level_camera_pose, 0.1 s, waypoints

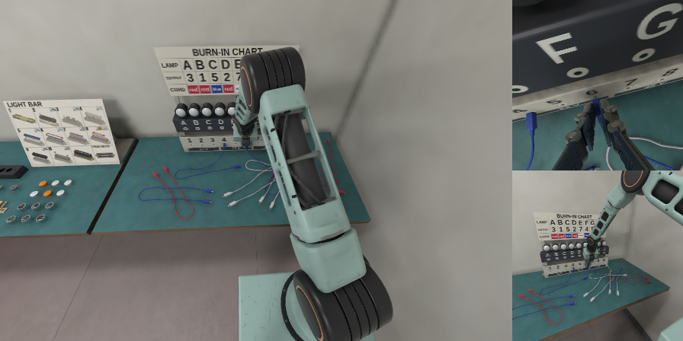R -46 639 704, -2 87 49, 100 -1 5, 11. Camera 709, 0 77 64, 100 0 0
R489660426498587549600499505011

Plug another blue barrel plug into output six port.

R488659429498587550600500505006
